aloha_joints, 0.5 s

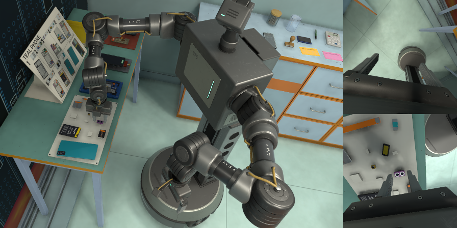R joints 84 29 -108 103 -71 -9 107, 481 -207 836, 0 0 -100, -83 55 0, 39. L joints 114 53 -106 131 -84 14 166, 408 335 1039, 0 0 -100, 0 -100 0, 110. Torso joints 760. Base. Camera 738 650 2011, -39 -50 -77, -88 46 15
[1.997, 0.934, -1.844, 2.287, -1.461, 0.237, 2.904, 1.00, 1.469, 0.498, -1.881, 1.791, -1.240, -0.162, 1.868, 0.35, 0.760, 0.000, 0.000, 0.000]

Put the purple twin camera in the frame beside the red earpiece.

[1.996, 0.933, -1.844, 2.287, -1.461, 0.237, 2.904, 1.00, 1.451, 0.493, -1.886, 1.771, -1.227, -0.174, 1.851, 0.35, 0.760, 0.000, 0.000, 0.000]
